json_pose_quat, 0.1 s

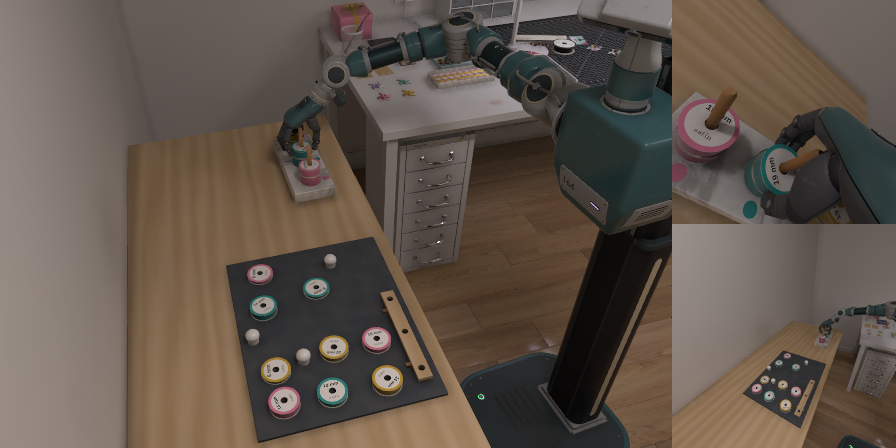R 471 -608 78, 1 1 -100, 100 -7 1, 50, tips 15 13 124, 24 77 125, 6 78 125, -10 43 56, -22 42 51. Base. Camera 825 700 948, -25 -72 -64, -94 34 -3
{"arm": {"position": [0.471, -0.608, 0.078], "rotation": [0.000, 0.733, 0.681, 0.005], "gripper": 0.050, "thumb": [0.015, 0.013, 0.124], "index": [0.024, 0.077, 0.125], "middle": [0.006, 0.078, 0.125], "ring": [-0.010, 0.043, 0.056], "little": [-0.022, 0.042, 0.051]}, "base": [0.000, 0.000, 0.000]}

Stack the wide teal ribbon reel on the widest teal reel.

{"arm": {"position": [0.471, -0.608, 0.080], "gripper": 0.052, "thumb": [0.015, 0.012, 0.124], "index": [0.024, 0.079, 0.125], "middle": [0.006, 0.080, 0.125], "little": [-0.021, 0.042, 0.051]}}
